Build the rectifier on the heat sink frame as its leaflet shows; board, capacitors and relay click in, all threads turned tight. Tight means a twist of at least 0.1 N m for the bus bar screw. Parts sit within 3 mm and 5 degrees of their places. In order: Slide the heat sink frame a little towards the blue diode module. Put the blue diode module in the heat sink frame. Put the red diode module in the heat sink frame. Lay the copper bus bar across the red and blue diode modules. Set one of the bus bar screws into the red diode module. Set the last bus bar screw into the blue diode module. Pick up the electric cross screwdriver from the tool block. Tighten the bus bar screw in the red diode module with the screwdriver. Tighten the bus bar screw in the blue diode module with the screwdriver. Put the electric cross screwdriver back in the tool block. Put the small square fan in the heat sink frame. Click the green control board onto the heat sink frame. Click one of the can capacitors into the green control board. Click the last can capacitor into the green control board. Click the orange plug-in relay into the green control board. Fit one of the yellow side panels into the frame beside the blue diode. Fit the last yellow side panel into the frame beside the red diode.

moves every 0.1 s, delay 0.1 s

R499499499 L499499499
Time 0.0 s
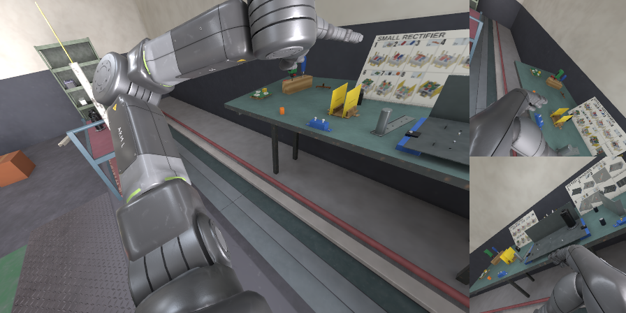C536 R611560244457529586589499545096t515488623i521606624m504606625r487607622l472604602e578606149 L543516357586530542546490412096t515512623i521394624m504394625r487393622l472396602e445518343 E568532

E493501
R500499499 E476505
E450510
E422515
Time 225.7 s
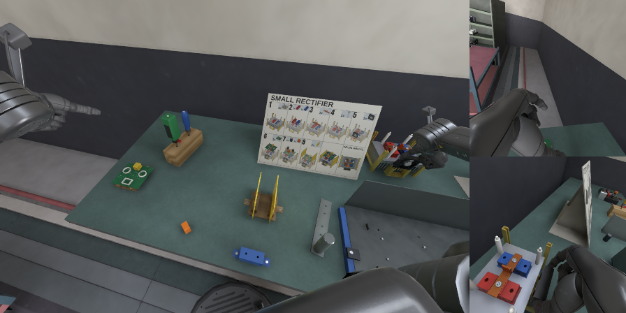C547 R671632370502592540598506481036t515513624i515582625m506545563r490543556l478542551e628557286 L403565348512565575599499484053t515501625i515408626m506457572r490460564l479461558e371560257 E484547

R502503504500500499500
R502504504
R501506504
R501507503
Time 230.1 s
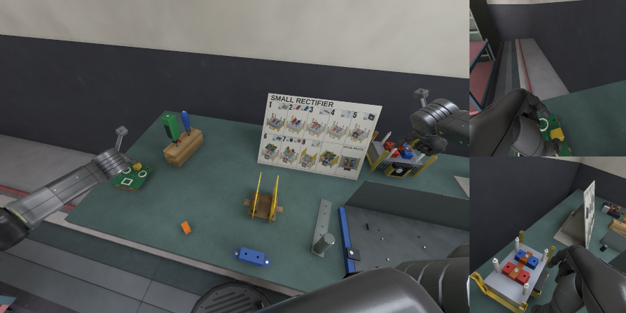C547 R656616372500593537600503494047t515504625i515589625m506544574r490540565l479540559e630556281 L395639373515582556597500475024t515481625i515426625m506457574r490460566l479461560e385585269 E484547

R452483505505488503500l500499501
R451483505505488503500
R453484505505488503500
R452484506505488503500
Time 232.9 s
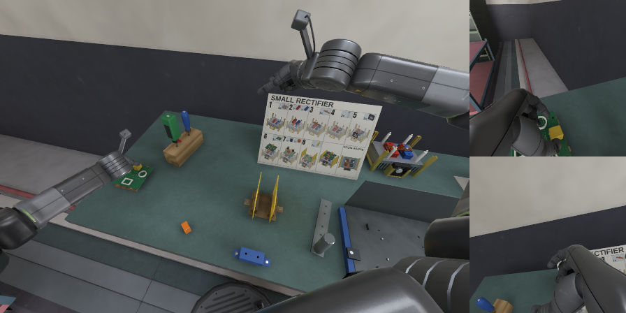C547 R524564382433564538549500587047t515504625i515589625m506544574r490540566l479539560e614544307 L395642373514582556597500475025t515481625i515426625m506457574r490460566l479461560e387587270 E484547

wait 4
L500509503
L500517505
L501519506
L502517506
L502515505
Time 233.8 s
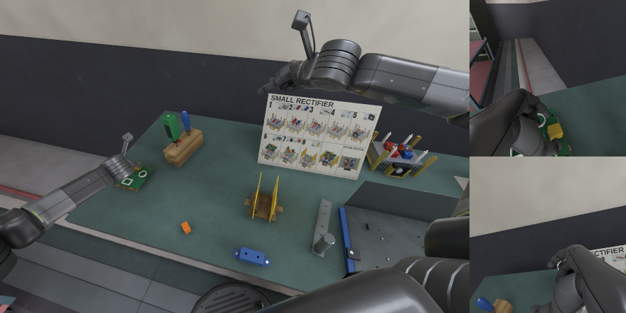C547 R524564382433564538549500587047t515504625i515589625m506544574r490540566l479539560e614544307 L395647375514582556597500475025t515481625i515426625m506457574r490460566l479461560e389589271 E484547

L502512504
L501508503
L500504502
hold
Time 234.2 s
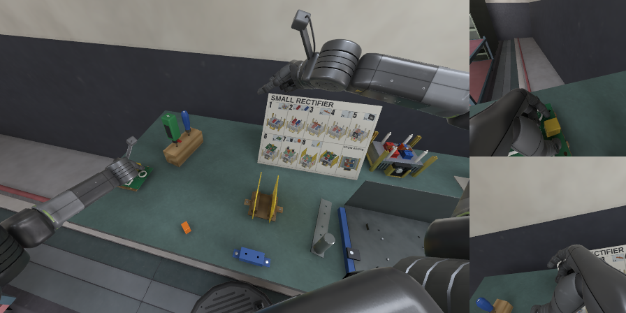C547 R524564382433564538549500587047t515504625i515589625m506544574r490540566l479539560e614544307 L396652376514582556597500475025t515481625i515426625m506457574r490460566l479461560e392591272 E484547

hold
Lt500494500i500504500
hold
Li500504500
Lt500495499i500504500
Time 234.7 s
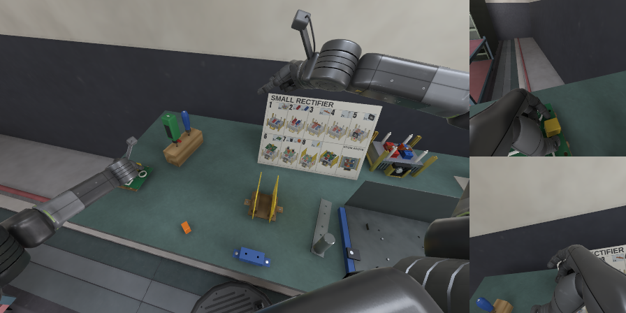C547 R524564382433564538549500587047t515504625i515589625m506544574r490540566l479539560e614544307 L396652376514582556597500475018t515476625i515429625m506457574r490460566l479461560e392591272 E484547

Lt500495500i500504500
Li500504500
Lt500496500i500504500
Lt500495500i500504500
